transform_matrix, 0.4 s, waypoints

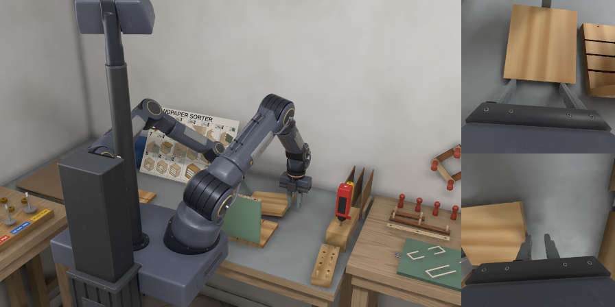R 566 -295 45, -1 -1 -100, -1 -100 1, 26. L 571 -89 17, 0 -60 -80, -100 0 0, 90. Base. Camera -960 -765 1019, 81 39 -43, 43 -90 0
right matrix: 1.000 -0.013 -0.007 0.566 -0.013 -1.000 -0.010 -0.295 -0.006 0.010 -1.000 0.045; gripper: 0.026
left matrix: 0.001 -1.000 0.001 0.571 -0.796 -0.001 -0.605 -0.089 0.605 -0.001 -0.796 0.017; gripper: 0.090
base: 0.000 0.000 0.000

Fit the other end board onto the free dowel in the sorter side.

right matrix: 1.000 -0.005 -0.003 0.566 -0.005 -1.000 0.002 -0.264 -0.003 -0.002 -1.000 0.107
left matrix: 0.001 -1.000 0.000 0.570 -0.792 0.000 -0.611 -0.090 0.611 0.001 -0.792 0.017
